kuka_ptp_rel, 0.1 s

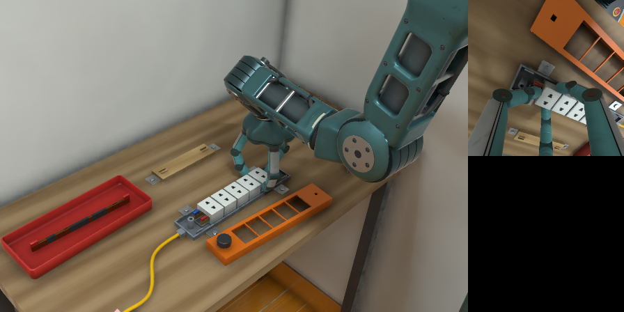R joints 2 4 87 -37 -89 -94, 404 -70 27, 0 4 -100, -4 100 4, 33, tips 0 -18 149, 24 14 152, -25 15 152. Torso joints 734. Base. Camera -174 577 733, 57 -56 -61, -67 -74 5

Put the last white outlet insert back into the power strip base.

GRIP(43.1)
SET_thumb({thumb_x 0.0, thumb_y 2.0, thumb_z -1.0})
SET_index({index_x 0.0, index_y -1.0, index_z -1.0})
